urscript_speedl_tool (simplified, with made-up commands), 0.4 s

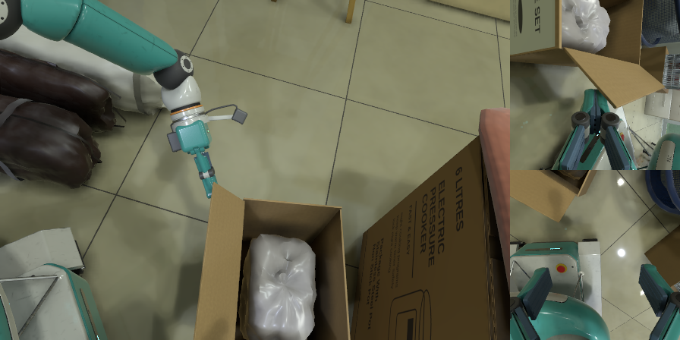R -9 419 -72, 0 100 0, 49 0 -87, 96. L -19 620 290, 34 57 -74, -4 -78 -62, 0. Camera 965, 9 87 48, 99 -10 0

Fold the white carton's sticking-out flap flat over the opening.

right: speedl(in_tool([0.000, 0.000, 0.000, 0.00, 0.00, 0.00]), a=5)
right: rq_move(0)
left: speedl(in_tool([0.147, 0.058, 0.016, 0.42, 0.05, 0.00]), a=5)
left: rq_move(254)
